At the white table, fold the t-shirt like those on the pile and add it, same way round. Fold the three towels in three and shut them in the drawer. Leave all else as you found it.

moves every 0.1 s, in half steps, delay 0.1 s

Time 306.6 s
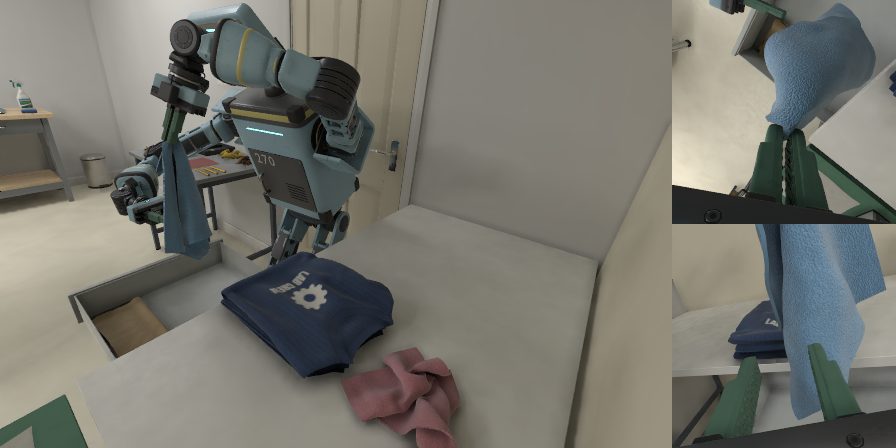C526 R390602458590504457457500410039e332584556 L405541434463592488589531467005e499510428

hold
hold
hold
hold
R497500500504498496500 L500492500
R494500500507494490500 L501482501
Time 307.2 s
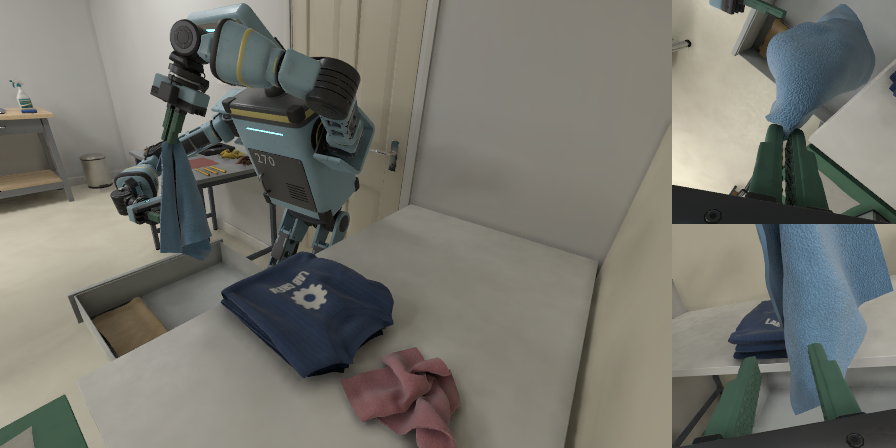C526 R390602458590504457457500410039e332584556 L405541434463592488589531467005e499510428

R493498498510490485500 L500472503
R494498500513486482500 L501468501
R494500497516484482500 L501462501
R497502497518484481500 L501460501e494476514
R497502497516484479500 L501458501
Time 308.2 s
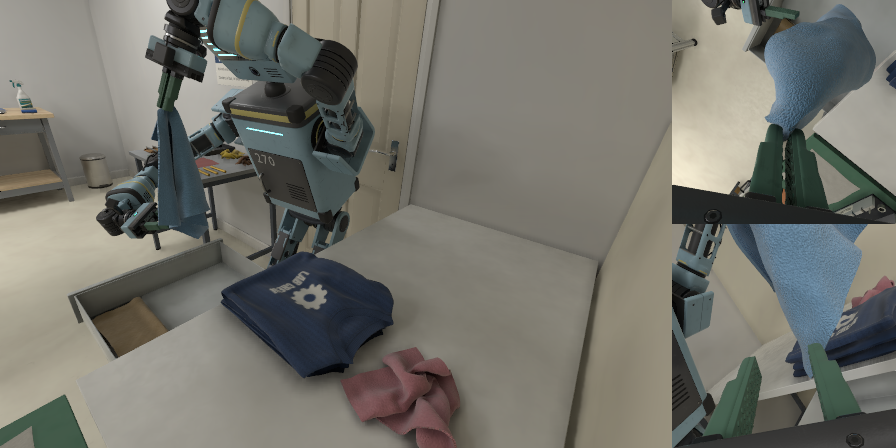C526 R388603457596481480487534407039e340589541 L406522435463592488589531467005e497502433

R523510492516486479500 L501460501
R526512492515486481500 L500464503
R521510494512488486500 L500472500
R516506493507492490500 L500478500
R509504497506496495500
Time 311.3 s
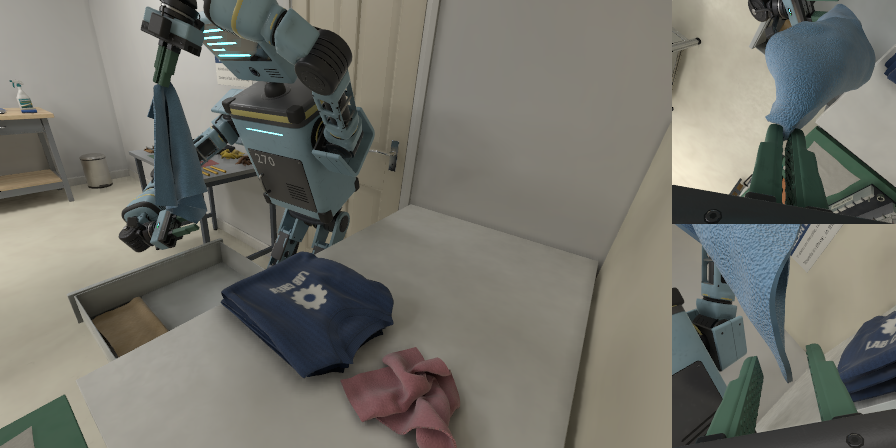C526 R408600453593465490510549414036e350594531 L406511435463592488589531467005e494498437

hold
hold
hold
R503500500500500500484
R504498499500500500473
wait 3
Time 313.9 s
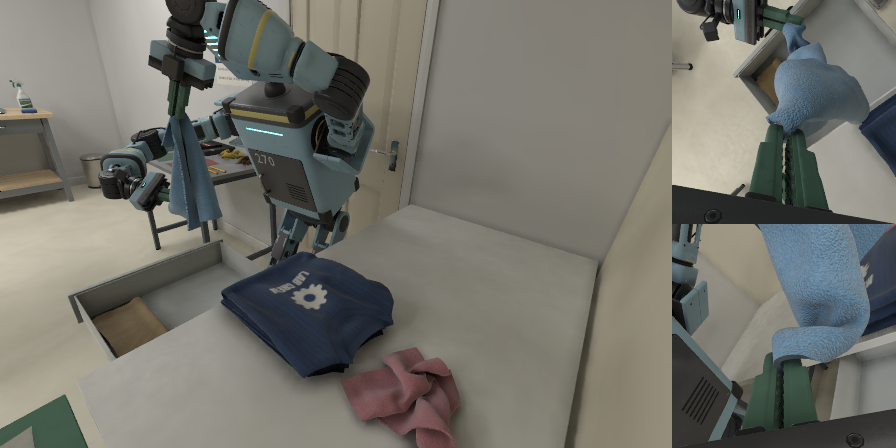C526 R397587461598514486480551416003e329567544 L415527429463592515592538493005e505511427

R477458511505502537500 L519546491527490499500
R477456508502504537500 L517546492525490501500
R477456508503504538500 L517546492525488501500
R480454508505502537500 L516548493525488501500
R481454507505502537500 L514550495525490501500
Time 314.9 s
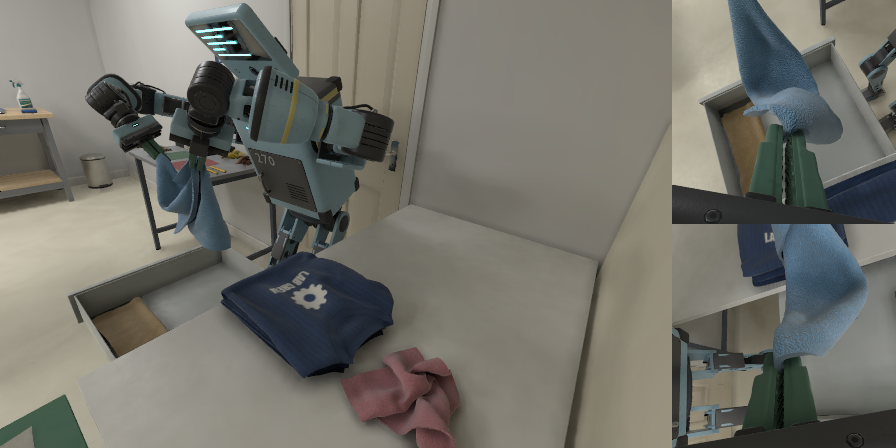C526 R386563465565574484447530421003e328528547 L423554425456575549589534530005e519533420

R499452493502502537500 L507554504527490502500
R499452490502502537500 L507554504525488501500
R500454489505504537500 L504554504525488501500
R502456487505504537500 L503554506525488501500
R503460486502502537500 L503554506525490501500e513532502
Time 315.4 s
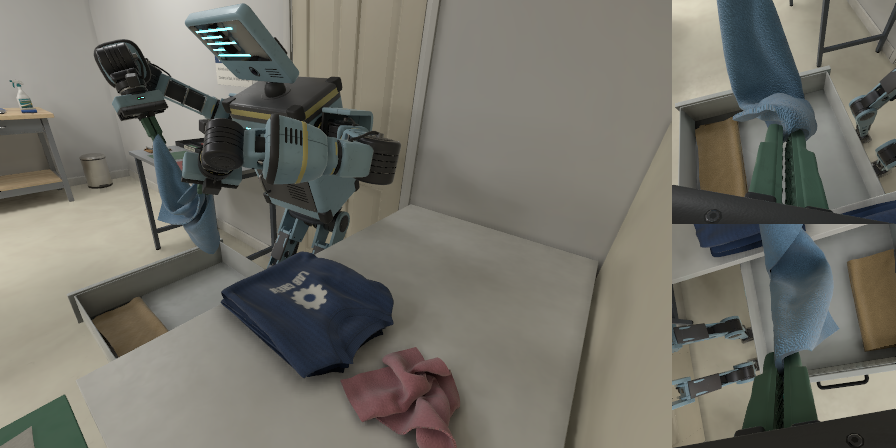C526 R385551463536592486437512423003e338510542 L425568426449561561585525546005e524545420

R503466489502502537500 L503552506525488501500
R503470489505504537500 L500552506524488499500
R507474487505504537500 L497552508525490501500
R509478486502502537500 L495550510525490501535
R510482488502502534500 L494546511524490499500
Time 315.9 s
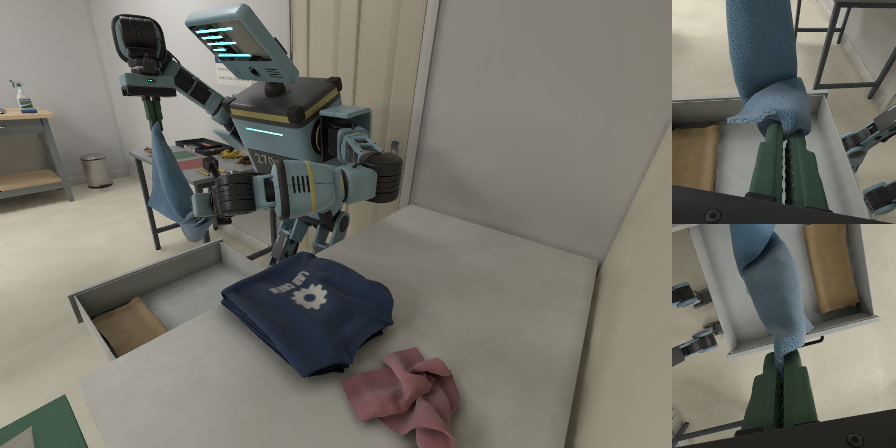C526 R386541459502599489434493425003e352497535 L425583428443545568580512559005e527554421

R510484488502502531500 L494540511523490501500
R509488489502502526500 L494534508518492502500
R507492493502502520500 L496526507514494500500
R503496497500500511500 L496514504
hold
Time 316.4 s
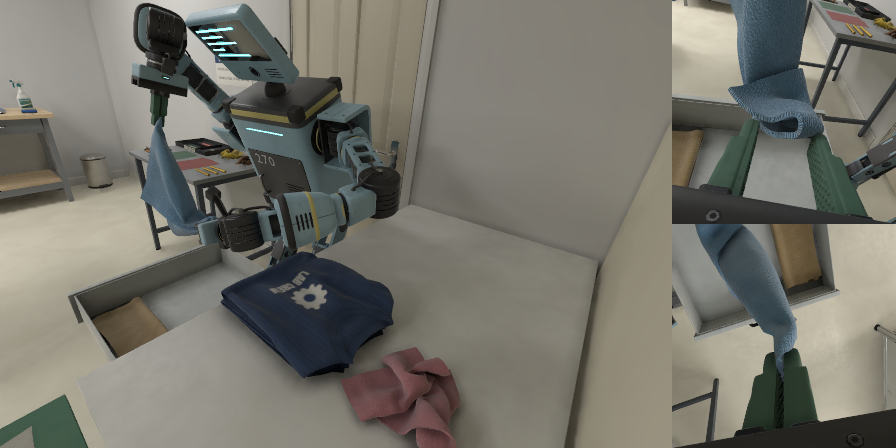C526 R388537456476597491437477426003e365490529 L423593430437532571575501566040e528563422

R499500501500500500500
hold
R501500499
hold
hold
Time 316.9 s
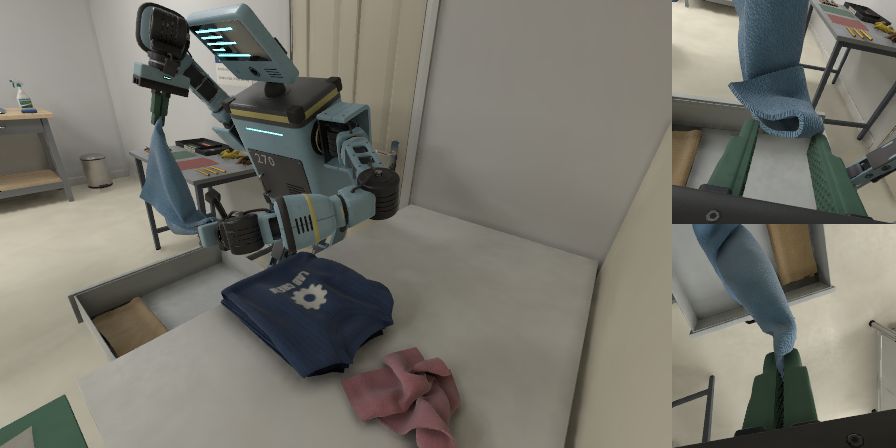C526 R388537456474596491437476426003e365490529 L423594431437531571575500566040e527563422

hold
hold
hold
hold
hold
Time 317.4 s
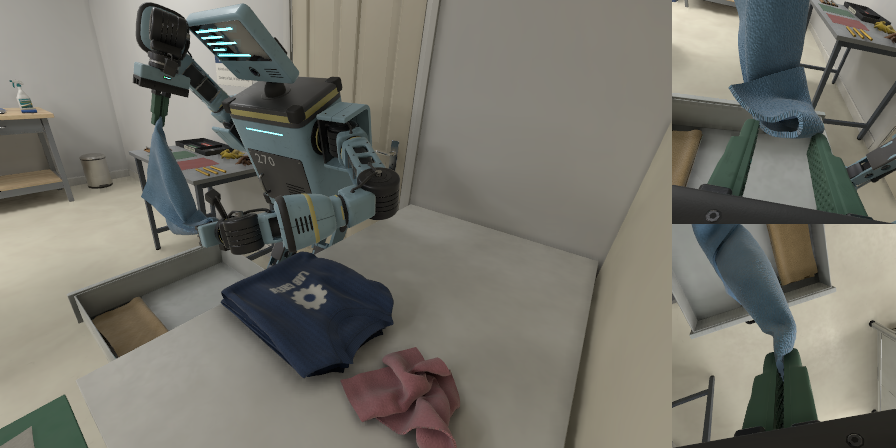C526 R388537456474596491437476426003e365490529 L423594431437531571575500566040e527563422

hold
hold
hold
hold
hold
R499498499500496503500 L501500499
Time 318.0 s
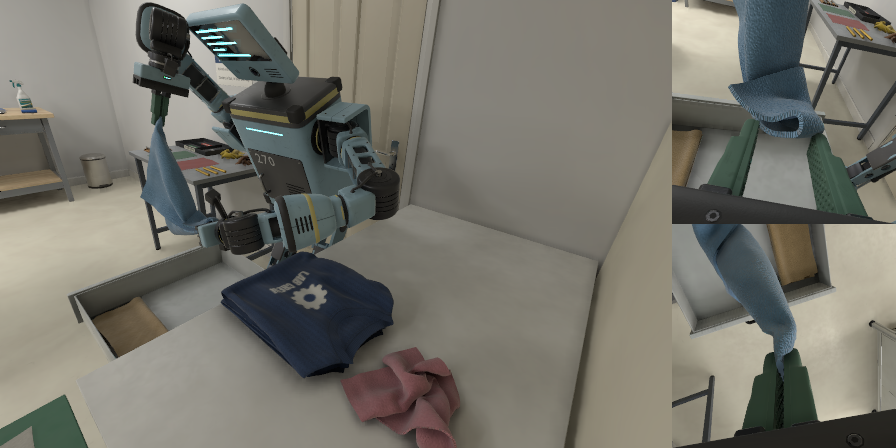C526 R388537456474596491437476426003e365490529 L423594431437531571575500566040e527563422

R496498498500490503500 L504502499
R493498498501482504500 L506504497
R490498498503474506500 L507506496
R489498497501470507500 L507508493
R490498495503468509500 L509508492
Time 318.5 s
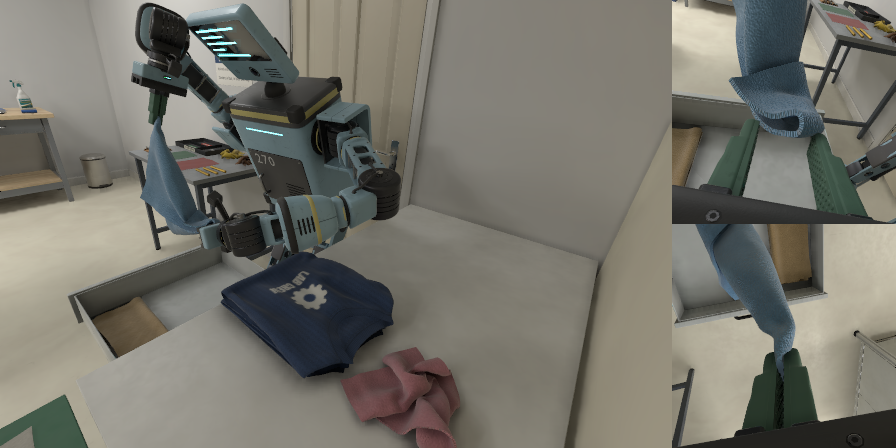C526 R387537456472595488451475417003e364490529 L424595430437531571575500566040e528564422

R492498497503466509500 L509506492
R492496497504466507500 L507506493
R490496495504466507500 L504506493
R492498494503466509500 L504506493
R492498494503466509500 L504504493
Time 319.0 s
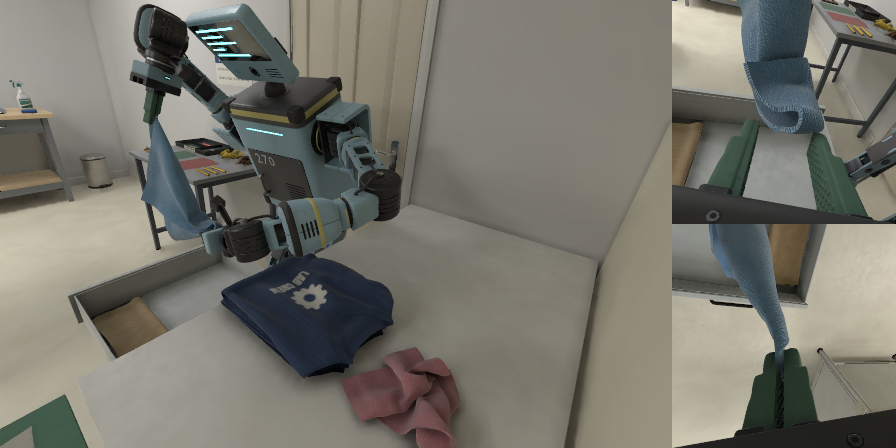C526 R384536455470594482481475405003e361492530 L426596428437531571575500566040e529564422

R493498496503468509500 L503502494
R495498494503468509500 L502502493
R497500494505466509500 L500502494
R499500493505466509500e496502504 L500502494501498501500e499494499
R499500493503466509500 L497500494e497494497
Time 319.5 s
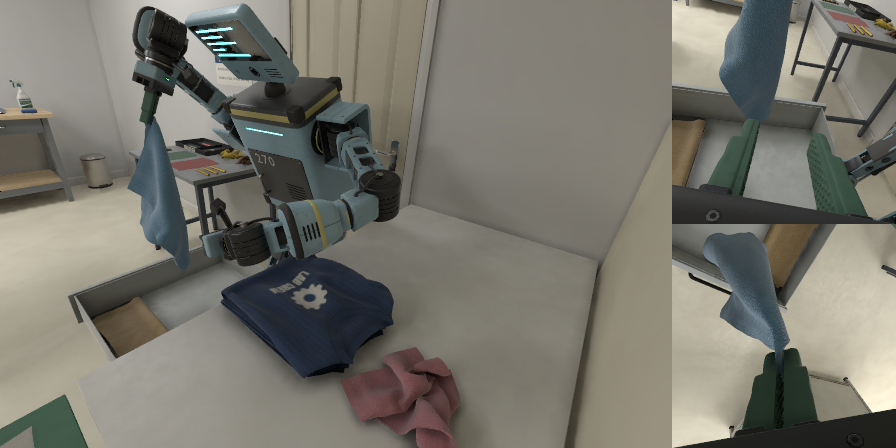C526 R383536453469592476513479403003e358494531 L427597426437531571575500566040e528565422

R499498493503466509500 L497498494
R499500493503468509500 L496498496501500501500
R497500491504468510500 L495496494
R500502492504466510500 L493498496503498503500
R500502492503466511500 L493494496503498503500
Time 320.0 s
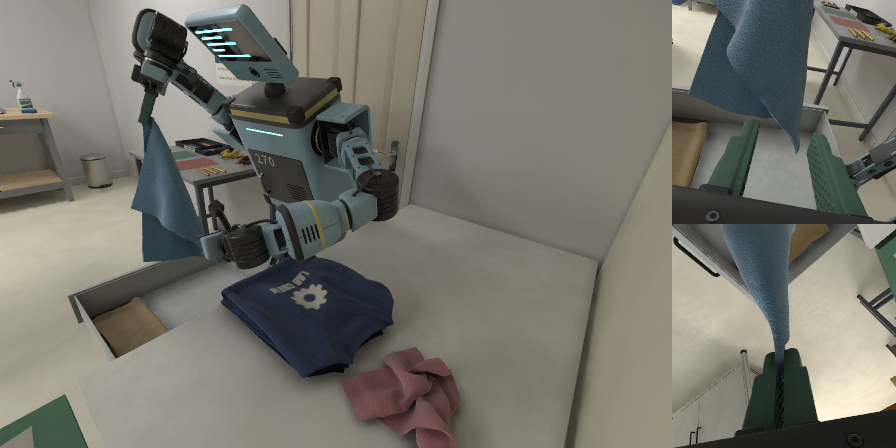C526 R382536451470590469544484412003e356495532 L426597424436529571574500567040e527564422

R502502493501468510500 L493496496503498503500
R502500493501468510500 L492494497503498503500
R503502492503466511500e494502503 L490496495506496503500
R503502492503466511500e496500504 L490494495504496504500
R505502490503468511500 L489494497504498504500
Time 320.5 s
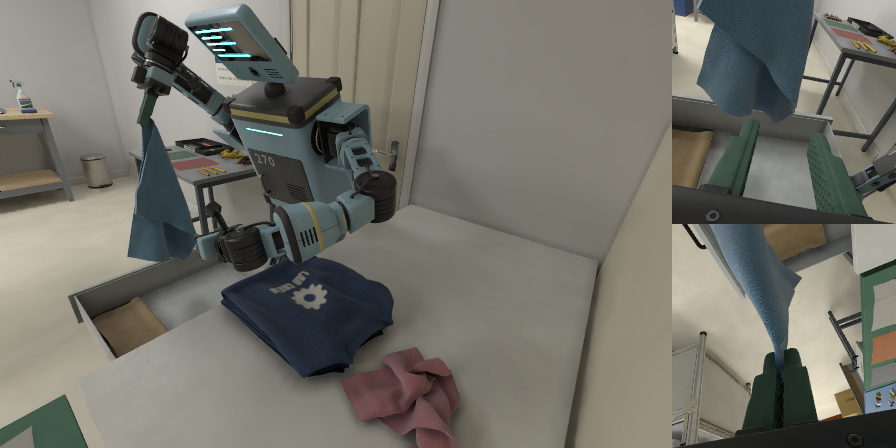C526 R383536449472588462571492430003e354497532 L423595423433525570572500569040e526565422

R503504492501470510500 L490494498503498503500
R504502493500474508500 L490492498503498503500
R503500494501480507500 L492492497503498503500
R503500497501486504500 L493496498
hold
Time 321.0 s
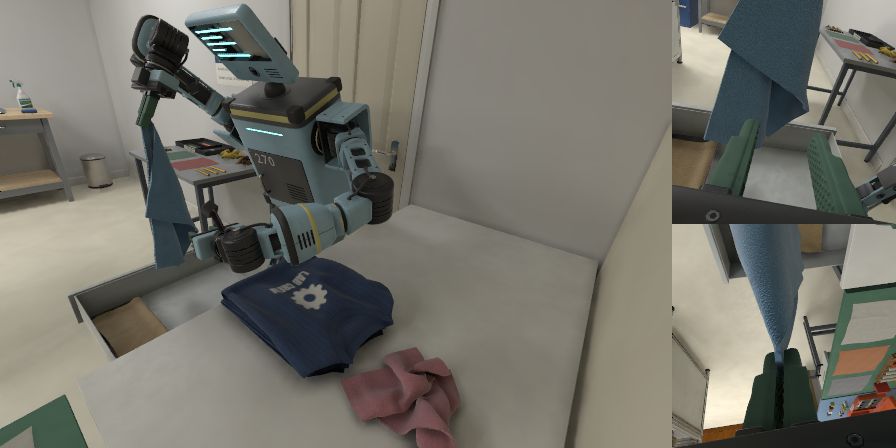C526 R384537447475587457586499448003e353498532 L421593423431521570571500570040e525566422

R500500500 L500500500
hold
hold
hold
hold
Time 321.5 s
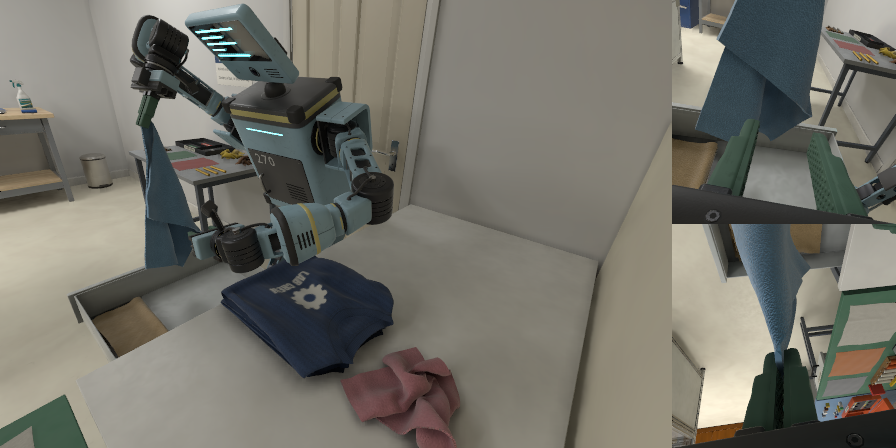C526 R384537447475587457586500449003e352498532 L421593423431521569571500570040e524566422

hold
hold
hold
hold
hold
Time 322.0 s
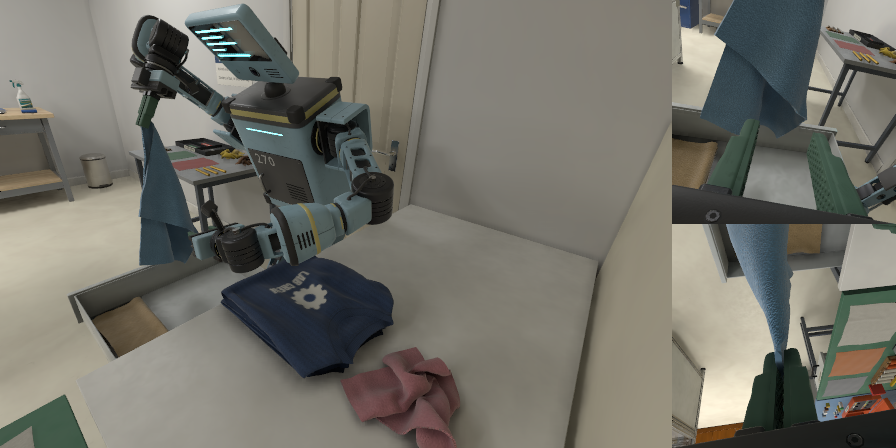C526 R384537447475587457586499449003e352498532 L421593423431521569571500570040e524566422

hold
hold
hold
hold
hold
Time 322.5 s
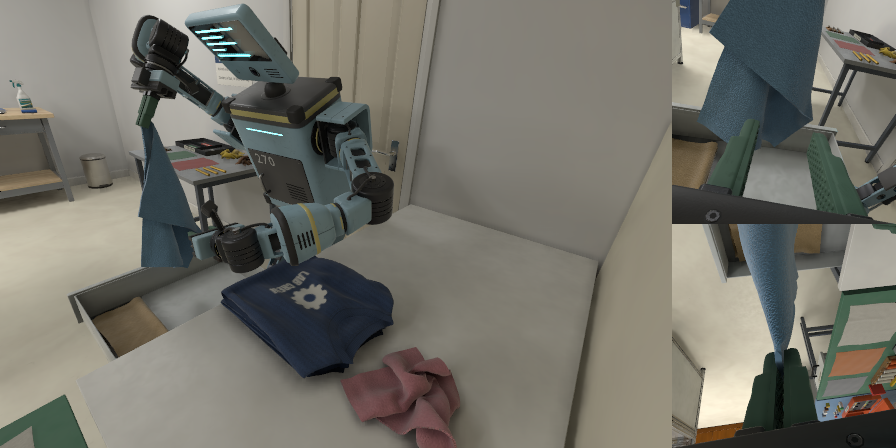C526 R384537447475587457586499449003e352498532 L421593423431521569571500570040e524566422

hold
hold
hold
hold
hold
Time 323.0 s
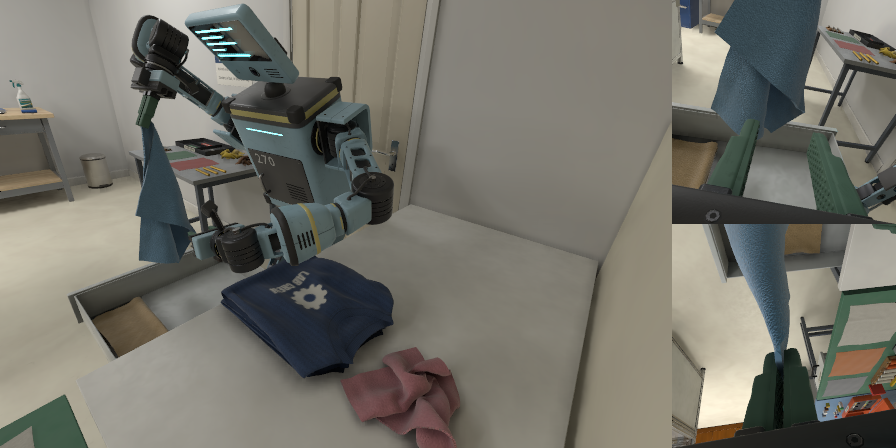C526 R384537447475587457586499449003e352498532 L421593423431521569571500570040e524566422

hold
hold
hold
hold
hold
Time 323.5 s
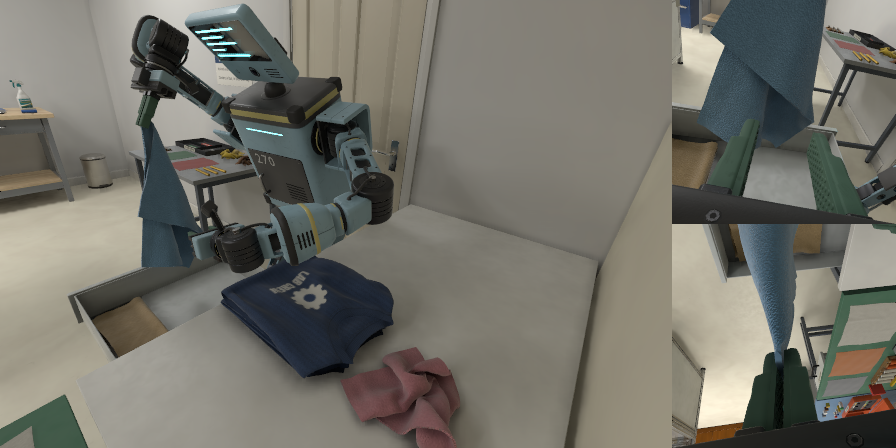C526 R384537447475587457586499449003e352498532 L421593423431521569571500570040e524566422

hold
hold
hold
hold
hold
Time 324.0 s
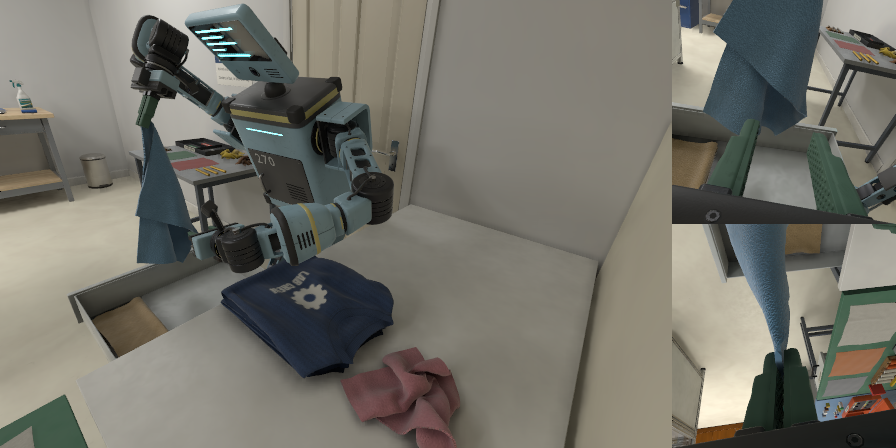C526 R384537447475587457586499449003e352498532 L421593423431521569571500570040e524566422

hold
hold
hold
hold
hold
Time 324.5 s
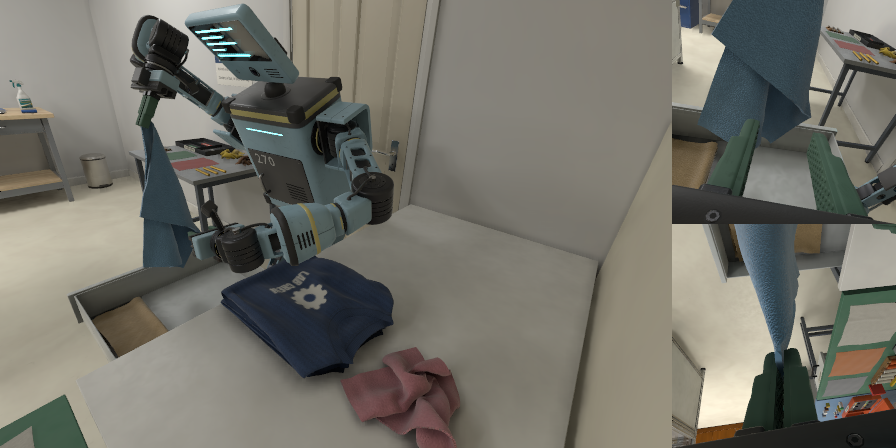C526 R384537447475587457586499449003e352498532 L421593423431521569571500570040e524566422

hold
hold
hold
hold
hold
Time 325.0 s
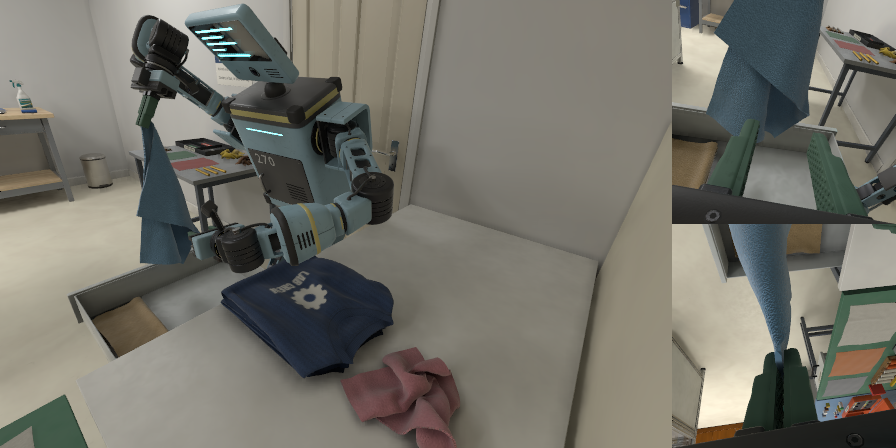C526 R384537447475587457586499449003e352498532 L421593423431521569571500570040e524566422

hold
hold
hold
hold
hold
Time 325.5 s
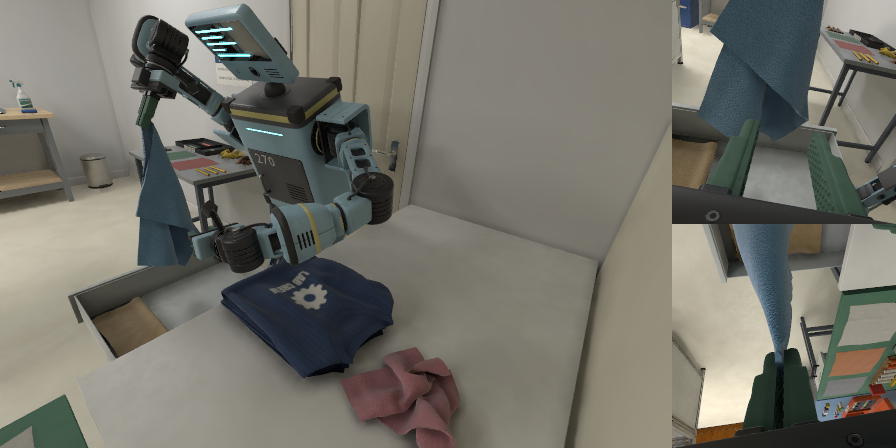C526 R384537447475587457586499449003e352498532 L421593423431521569571500570040e524566422

hold
hold
hold
hold
hold
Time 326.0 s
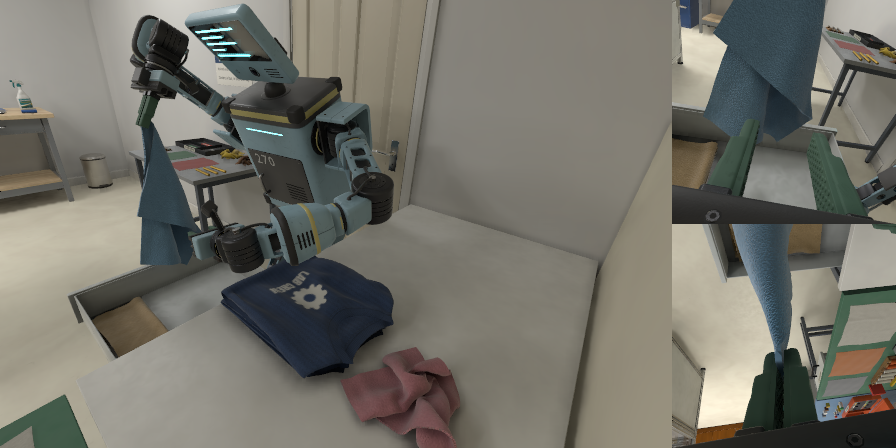C526 R384537447475587457586499449003e352498532 L421593423431521569571500570040e524566422

hold
hold
hold
hold
hold
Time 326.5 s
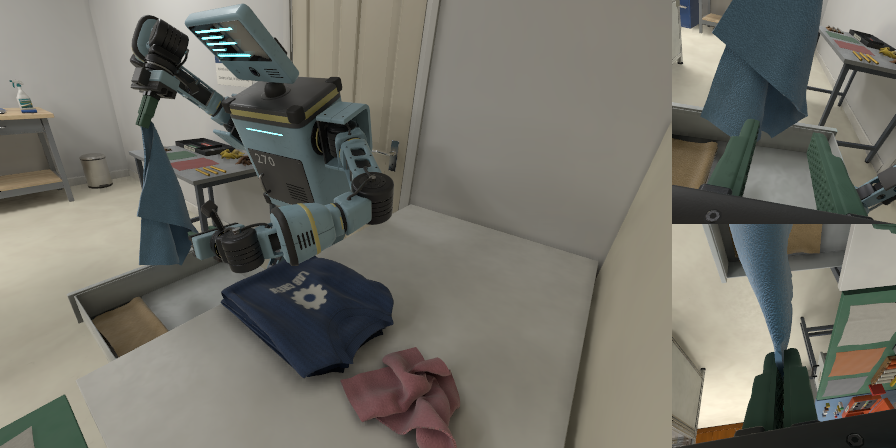C526 R384537447475587457586499449003e352498532 L421593423431521569571500570040e524566422

hold
hold
hold
hold
hold
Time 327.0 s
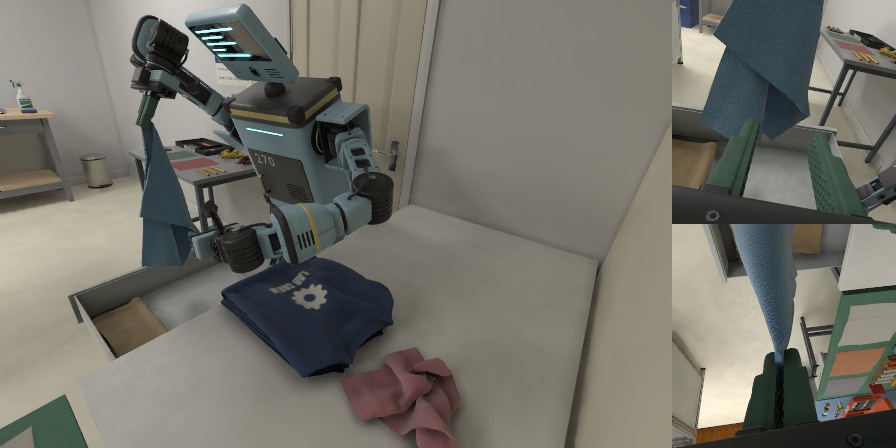C526 R384537447475587457586499449003e352498532 L421593423431521569571500570040e524566422

hold
hold
hold
hold
hold
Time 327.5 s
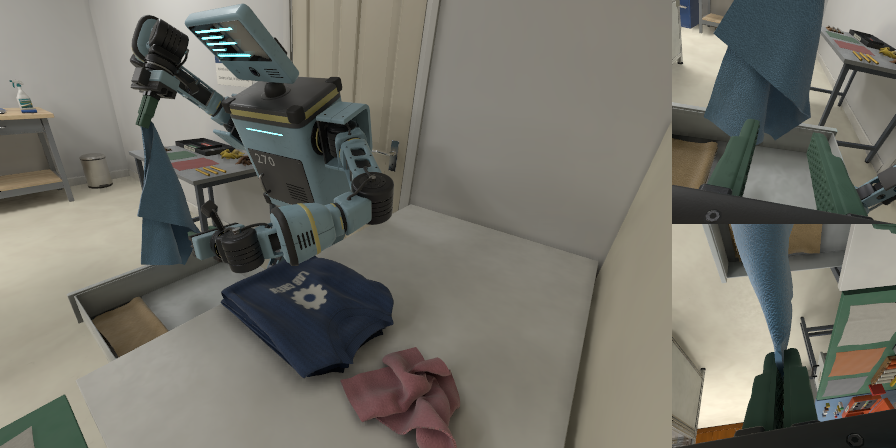C526 R384537447475587457586499449003e352498532 L421593423431521569571500570040e524566422

hold
hold
hold
hold
R501500501501496501500 L500498500
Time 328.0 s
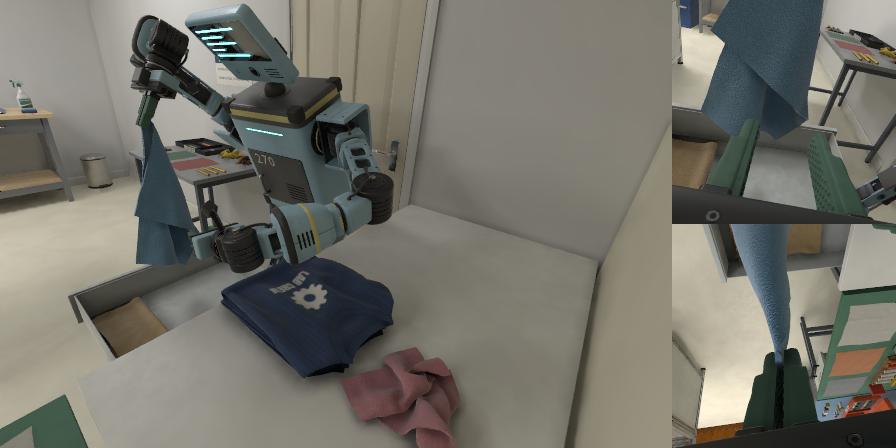C526 R384537447475587457586499449003e352498532 L421593423431521569571500570040e524566422

R503500506500490503500 L499494501500504500500
R504500510500486503500 L499490501500508500500
R505500514501480501500 L497488503499510499500
R508500517501476501500 L496486504499512499500
R508500520501474504500 L493486504499514499500
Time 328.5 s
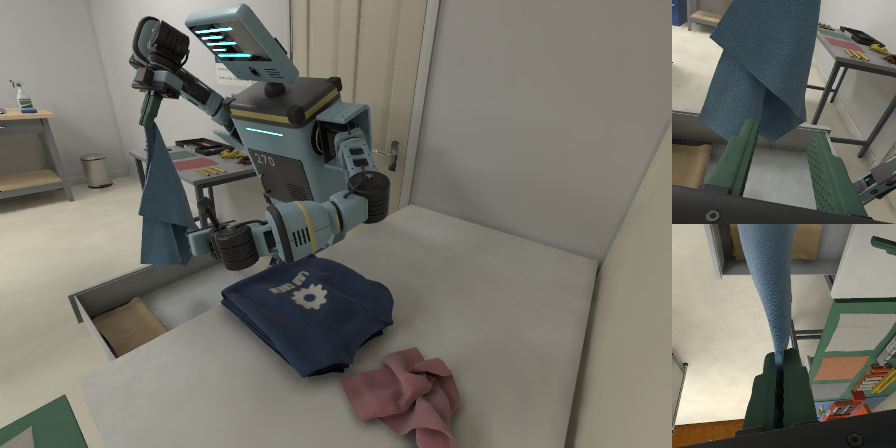C526 R385537449479587454592501461003e350499534 L420591423435522573575500566040e522566421

R507500519501474504500 L493484504499516499500
R507500519501474501500 L494484505499516499500
R507500519501474501500 L494488505499514499500
R507500519500474503500 L493488504499514499500
R509500519500472503500e485506519 L491488505499514499500
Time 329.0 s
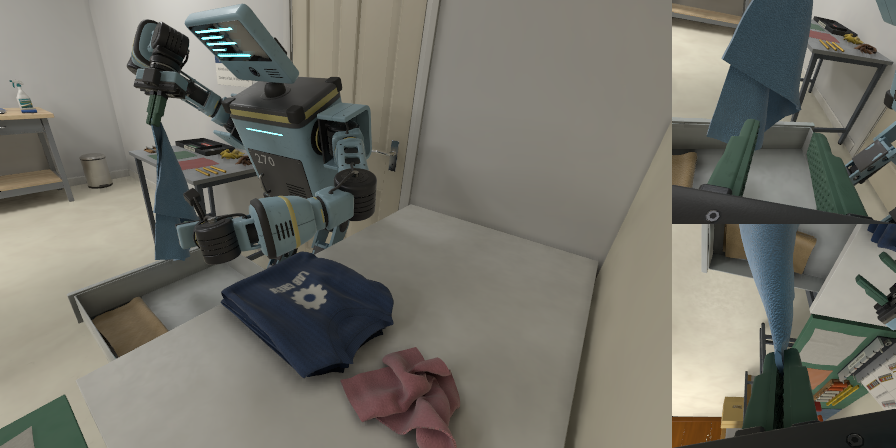C526 R387537454488586451599504484003e345502539 L419587424446523581583500555040e514564420

R507500519500474503500 L491488505499514499500
R507498519501474501500 L491490505499516499500
R507500519501474501500 L491490508497516500500
R507500519500472503500 L490492510497516500500
R508500517500472503500 L491492511499514499500
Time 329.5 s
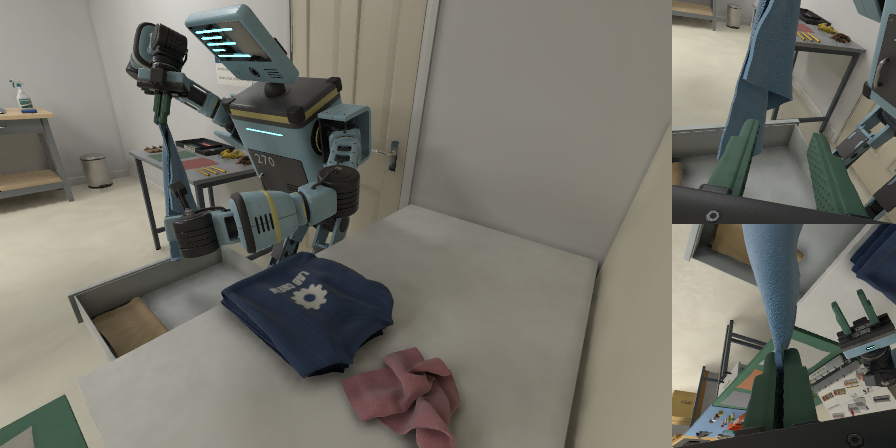C526 R389537459499587450599507509003e341505544 L416584426459525588590500543040e505562419

R508500517500474503500 L490492512499514499500
R505500517500474503500 L490492512499516501500
R504498516500476500500 L488494514499516501500
R502500514500478500500 L490496512499512499500
R504502510500484500500 L493496510499508499500
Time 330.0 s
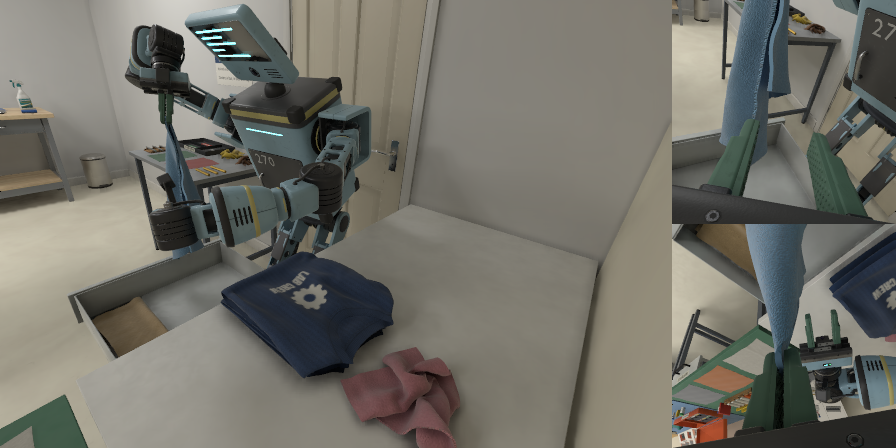C526 R391537464509586451594508532003e337509547 L413583430472527592596500529040e495561420

R504500507499490501500 L497498506500506500500
R503500503500494500500 L499500501500504500500
hold
L500500500
hold
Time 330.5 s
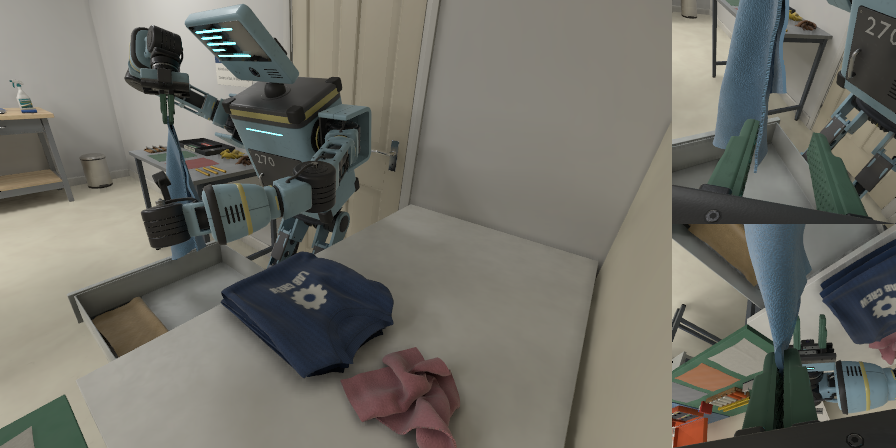C526 R391537465513586451592508539003e335511548 L413582431475527593597500526040e491561421

hold
hold
hold
hold
hold
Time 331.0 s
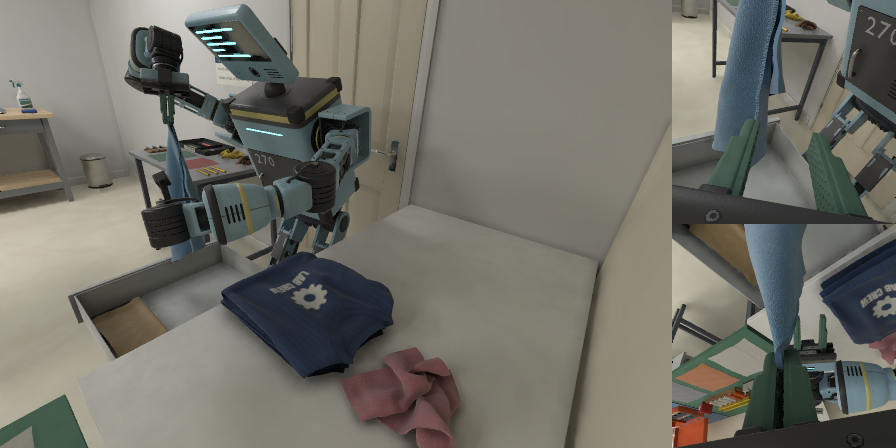C526 R391537465513586451592508539003e335511548 L413582431475527593597500526040e491561421

hold
hold
hold
hold
hold
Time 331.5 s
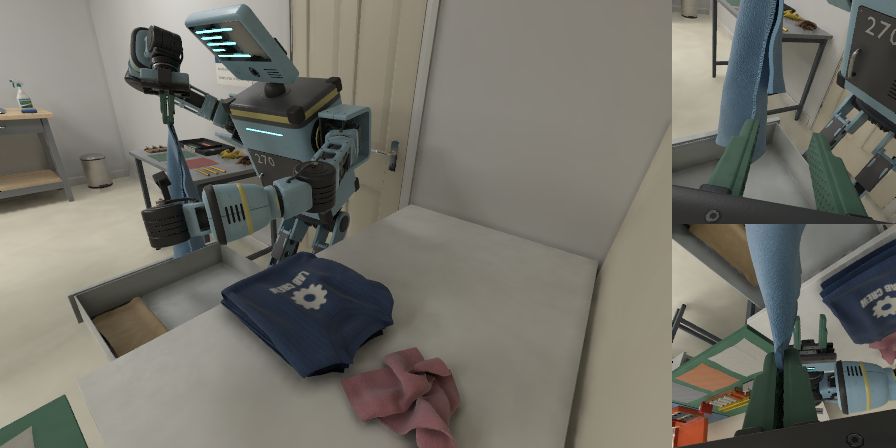C526 R391537465513586451592508539003e335511548 L413582431475527593597500526040e491561421

hold
hold
hold
hold
hold
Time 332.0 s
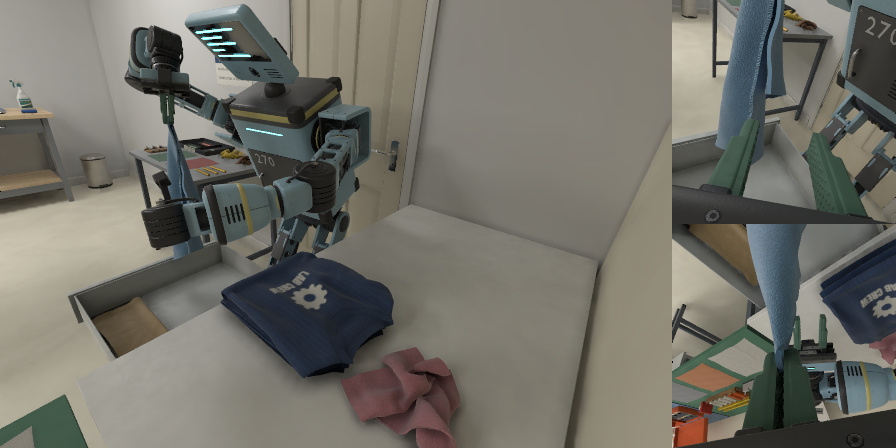C526 R391537465513586451592508539003e335511548 L413582431475527593597500526040e491561421

hold
hold
hold
hold
hold
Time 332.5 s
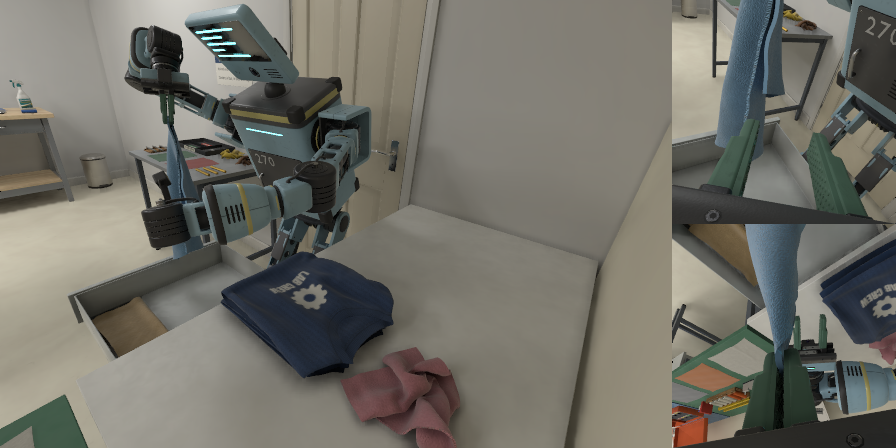C526 R391537465513586451592508539003e335511548 L413582431475527593597500526040e491561421

hold
hold
hold
hold
hold
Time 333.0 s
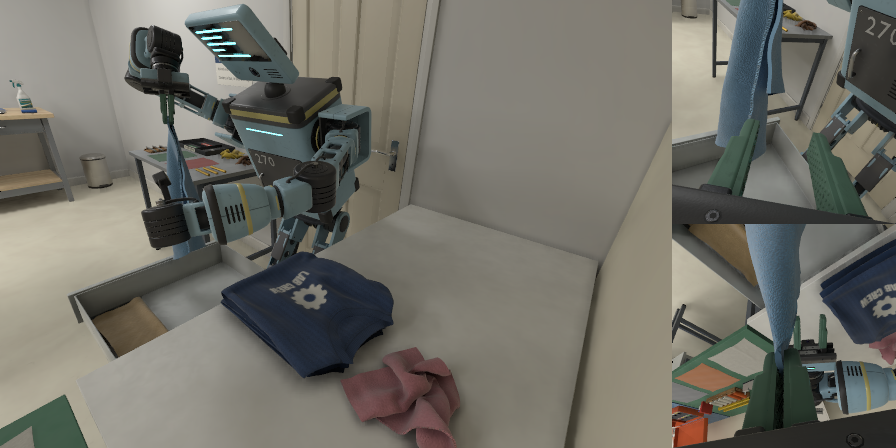C526 R391537465513586451592508539003e335511548 L413582431475527593597500526040e491561421

hold
hold
hold
hold
hold
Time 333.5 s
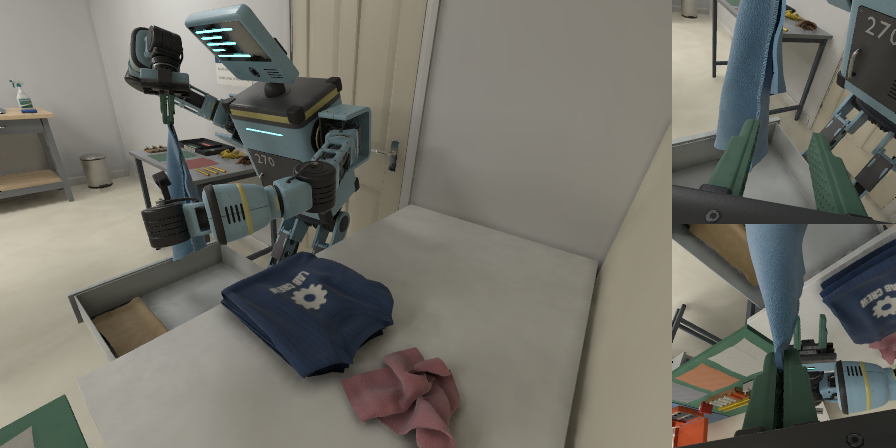C526 R391537465513586451592508539003e335511548 L413582431475527593597500526040e491561421

hold
hold
hold
hold
hold
hold
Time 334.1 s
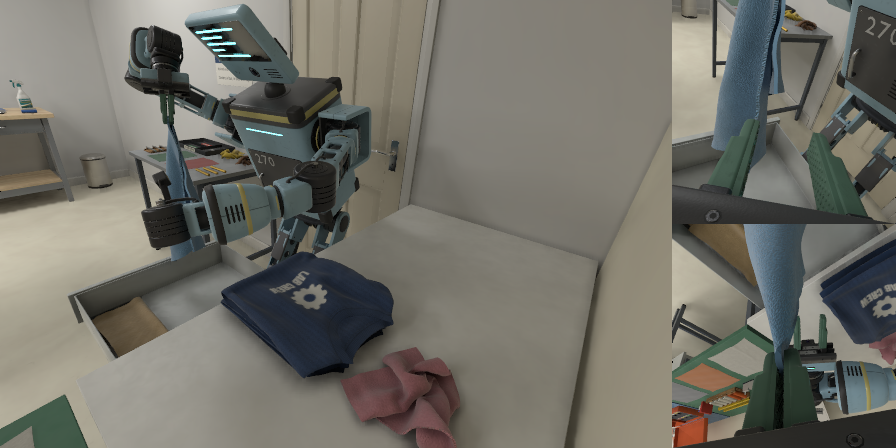C526 R391537465513586451592508539003e335511548 L413582431475527593597500526040e491561421

hold
hold
hold
hold
hold
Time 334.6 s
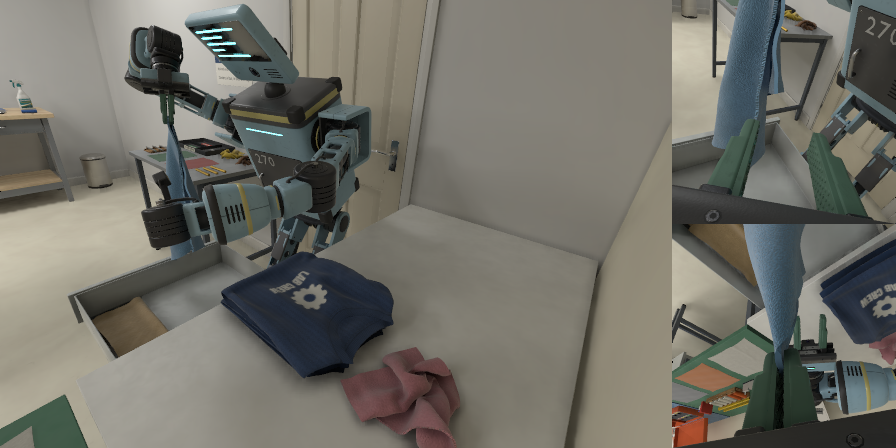C526 R391537465513586451592508539003e335511548 L413582431475527593597500526040e491561421

hold
hold
hold
hold
hold
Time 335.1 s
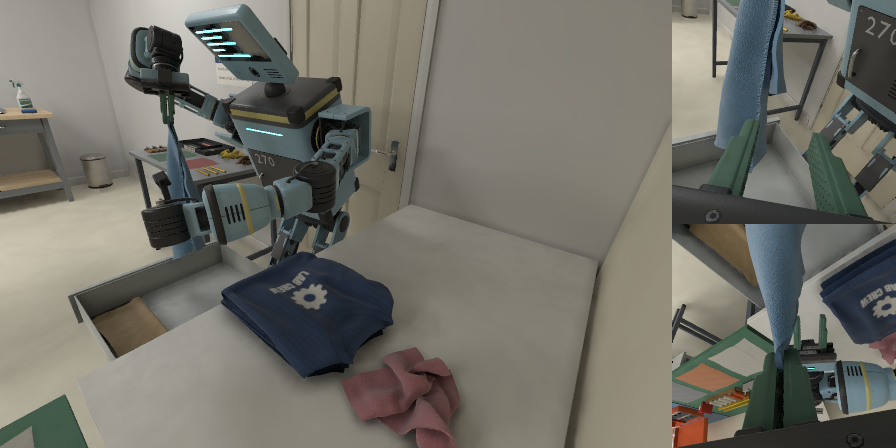C526 R391537465513586451592508539003e335511548 L413582431475527593597500526040e491561421

hold
hold
hold
hold
hold
hold
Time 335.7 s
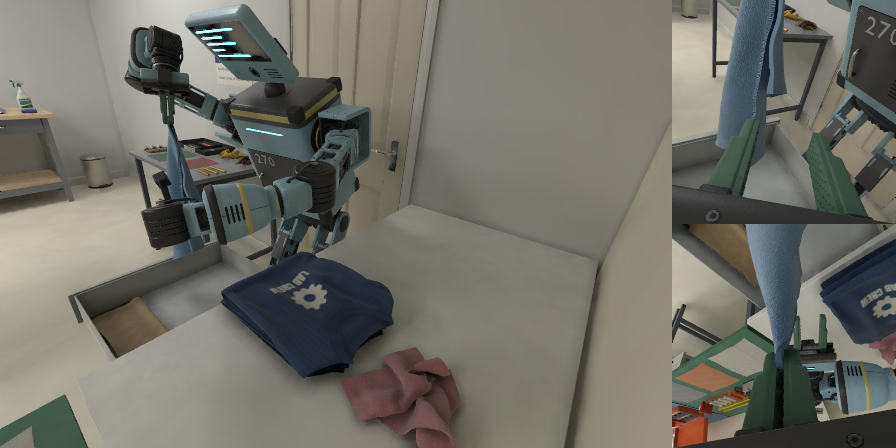C526 R391537465513586451592508539003e335511548 L413582431475527593597500526040e491561421

hold
hold
hold
hold
hold
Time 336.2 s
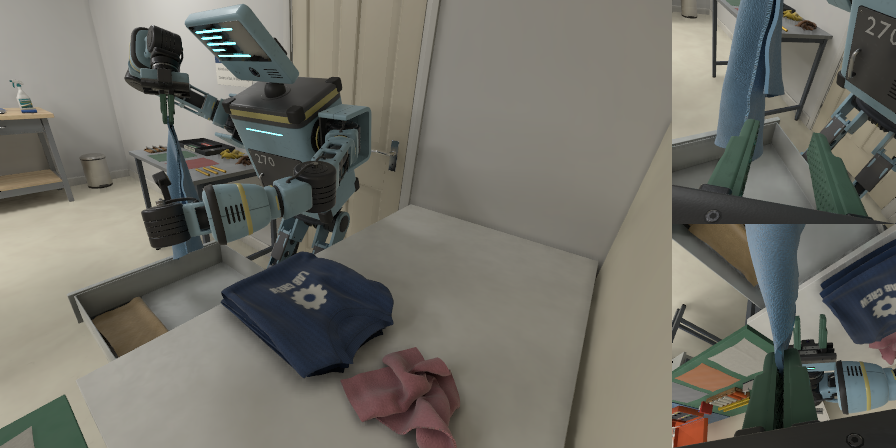C526 R391537465513586451592508539003e335511548 L413582431475527593597500526040e491561421

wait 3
L496500507
L492500515497502500497
L488502525497504500500
L485502531497504500500e493492501
L483504535496504498500
L482502533496504498496
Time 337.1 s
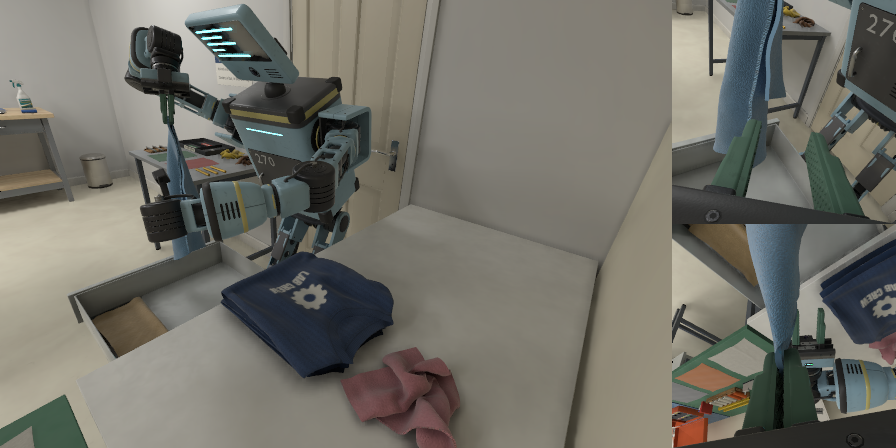C526 R391537465513586451592508539003e335511548 L410583435477529593597500524037e491560421

L483506535496506498500
L483504535497506500500
R500498500499500501500 L482502533497504500500
L484502532496504498497
L487502527496504498500
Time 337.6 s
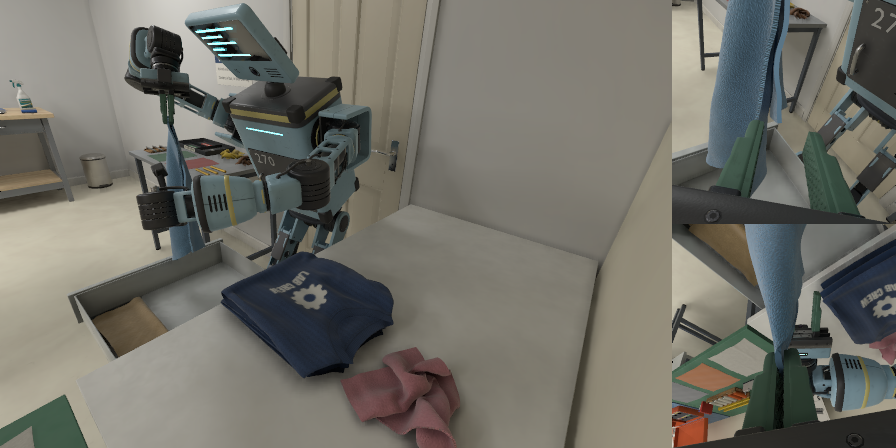C526 R391537465512586451592509539003e335510548 L406584445482532593598500519033e487560422

L491502520
hold
R500500500 L499500501
hold
hold
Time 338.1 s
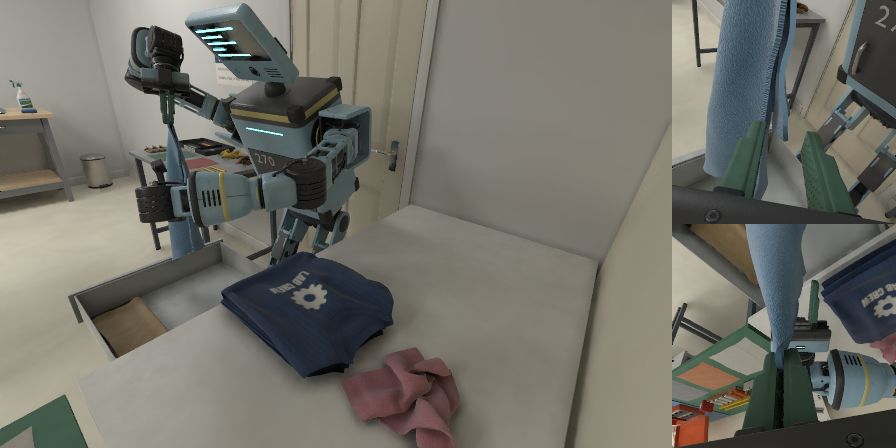C526 R391537465512586451592509539003e335510548 L404584449484534593598500518030e486559422

hold
hold
hold
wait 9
L500506514500502500496
L501512527500502500494
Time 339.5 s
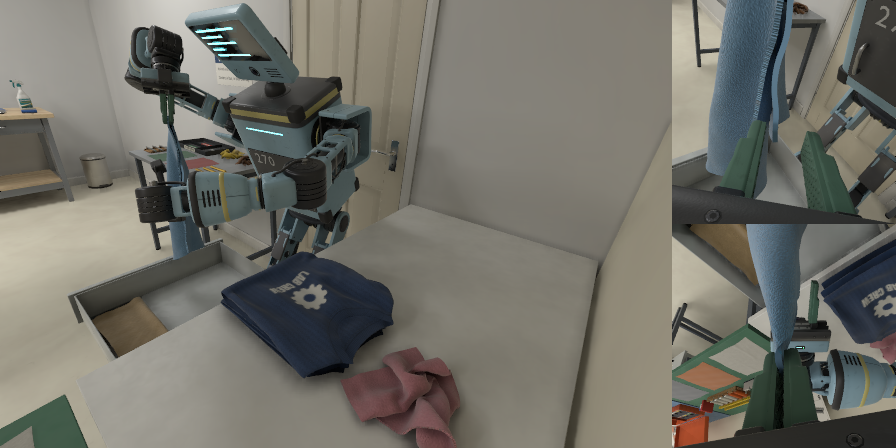C526 R391537465512586451592509539003e335510548 L404584449484534593598500518030e486559422

L499514531
L499512528
L500508517
L500502506
hold
